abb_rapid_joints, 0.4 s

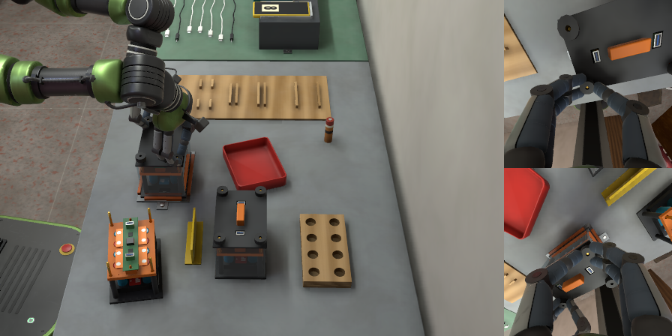R joints -3 26 71 36 -81 113, 648 -130 120, -1 -1 -100, -35 -94 2, 10, tips 0 -16 144, 12 11 146, -12 10 145. L joints -21 21 77 38 -90 103, 555 -26 117, 1 2 -100, -17 -98 -2, 9, tips 0 15 144, 12 -11 145, -12 -12 145. Torso joints 783. Base. Camera 983 -1060 1004, -14 71 -69, 98 19 0
T_ROB_R: MoveAbsJ [-3.0,25.9,70.7,35.9,-80.8,112.6], vmax, fine, tool0;
T_ROB_R: g_MoveTo 9.5;
T_ROB_R: Set_thumb [0.0,-16.4,143.5];
T_ROB_R: Set_index [11.5,10.6,145.9];
T_ROB_R: Set_middle [-11.5,9.7,145.4];
T_ROB_L: MoveAbsJ [-20.6,21.2,77.4,38.0,-89.9,103.5], vmax, fine, tool0;
T_ROB_L: g_MoveTo 9.2;
T_ROB_L: Set_thumb [0.0,15.0,143.9];
T_ROB_L: Set_index [11.5,-11.1,145.4];
T_ROB_L: Set_middle [-11.5,-11.6,145.4];
Set_torso [783.3];
Set_base [0.0,0.0,0.0];

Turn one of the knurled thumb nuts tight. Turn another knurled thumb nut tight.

T_ROB_R: MoveAbsJ [-6.1,20.2,79.6,17.7,-63.6,152.3], vmax, fine, tool0;
T_ROB_R: g_MoveTo 10.8;
T_ROB_R: Set_thumb [0.0,-18.3,143.6];
T_ROB_R: Set_index [11.5,12.3,146.0];
T_ROB_R: Set_middle [-11.5,11.4,145.5];
T_ROB_L: MoveAbsJ [-21.0,29.3,64.9,37.4,-110.8,70.5], vmax, fine, tool0;
T_ROB_L: g_MoveTo 10.3;
T_ROB_L: Set_thumb [0.0,16.7,144.0];
T_ROB_L: Set_index [11.5,-12.8,145.5];
T_ROB_L: Set_middle [-11.5,-13.3,145.5];
